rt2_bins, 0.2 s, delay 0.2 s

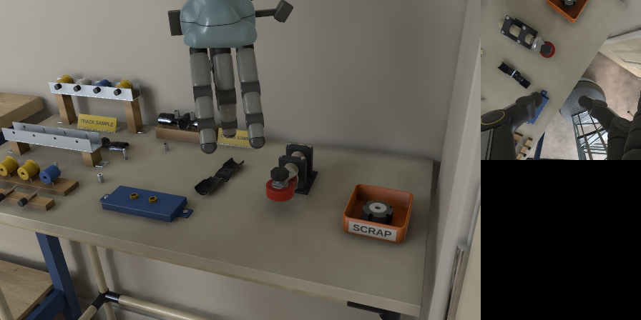R 603 -1 224, 1 0 -100, -48 -88 0, 60, tips 0 -43 176, 30 125 157, 0 40 178, -30 124 157. Camera 272 -558 500, 46 74 -49, 83 -56 -6

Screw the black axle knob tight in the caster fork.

0 128 128 128 128 128 128 154 128 128 128 128 128 128 128 128 128 128 128 128
